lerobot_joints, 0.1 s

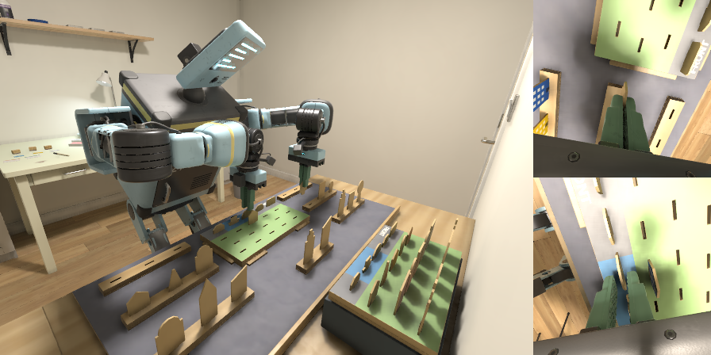R joints 127 13 -94 115 95 -85 11, 371 9 70, 0 0 -100, 100 1 0, 14. L joints 131 45 -92 115 99 -92 -19, 458 188 119, 0 0 -100, -100 -2 0, 2. Torso joints 355. Base. Camera 885 -500 444, -61 71 -36, 75 66 3
{"right_j1.pos": 127.3, "right_j2.pos": 13.0, "right_j3.pos": -94.0, "right_j4.pos": 114.7, "right_j5.pos": 94.9, "right_j6.pos": -84.9, "right_j7.pos": 10.7, "right_grip.pos": 13, "left_j1.pos": 131.4, "left_j2.pos": 45.0, "left_j3.pos": -92.0, "left_j4.pos": 115.1, "left_j5.pos": 99.1, "left_j6.pos": -91.8, "left_j7.pos": -18.9, "left_grip.pos": 2, "t1.pos": 355.2, "forward.pos": 0.0, "left.pos": 0.0, "turn_left.pos": 0.0}

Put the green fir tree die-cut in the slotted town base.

{"right_j1.pos": 130.4, "right_j2.pos": 16.8, "right_j3.pos": -92.3, "right_j4.pos": 116.1, "right_j5.pos": 98.7, "right_j6.pos": -86.1, "right_j7.pos": 8.3, "right_grip.pos": 13, "left_j1.pos": 132.1, "left_j2.pos": 37.8, "left_j3.pos": -91.3, "left_j4.pos": 113.9, "left_j5.pos": 100.6, "left_j6.pos": -91.6, "left_j7.pos": -12.9, "left_grip.pos": 0, "t1.pos": 355.4, "forward.pos": 0.0, "left.pos": 0.0, "turn_left.pos": 0.0}
